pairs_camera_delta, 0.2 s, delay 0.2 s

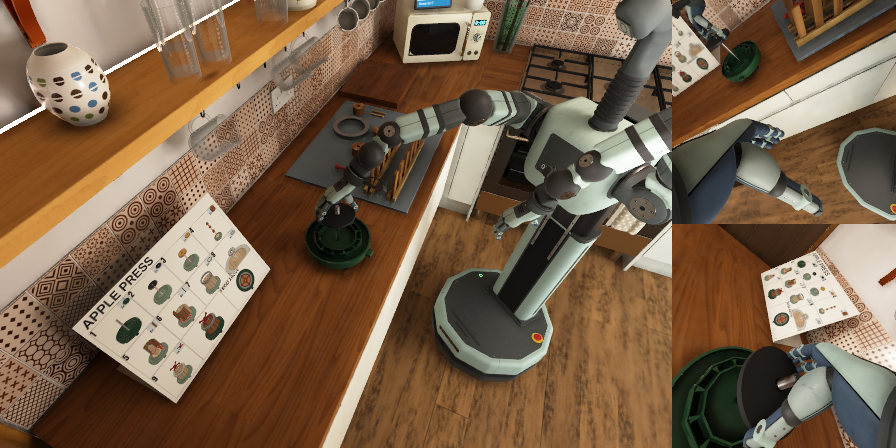R 4 -27 1078, -1 69 72, -94 24 -24, 81, tips 11 -17 100, 17 94 101, 3 95 103, -11 90 102. L 496 8 1029, 39 51 77, 92 -21 -32, 81, tips 13 10 103, 18 -89 104, 3 -89 105, -11 -90 102. Base. Camera 941, -1 -66 -75

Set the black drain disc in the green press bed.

R: position x=+0 y=+21 z=+23 rotation rx=-13.0 ry=+3.6 rz=-3.7 thumb thumb_x=+1 thumb_y=+3 thumb_z=+1 index index_x=+0 index_y=-3 index_z=+1 middle middle_x=+0 middle_y=-3 middle_z=+1 ring ring_x=+1 ring_y=-2 ring_z=+1 | L: position x=+0 y=+0 z=+0 | base forward=+0 left=+0 turn_left=+0.0
